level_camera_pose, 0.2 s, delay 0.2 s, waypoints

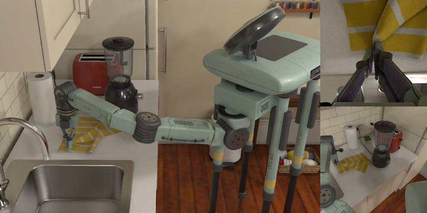R -385 978 1449, -5 100 1, 99 5 -10, 2. Camera 1017, 0 48 88, 100 0 0
R404745612495600501599505490002

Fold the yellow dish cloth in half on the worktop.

R402746613493600500599507490040
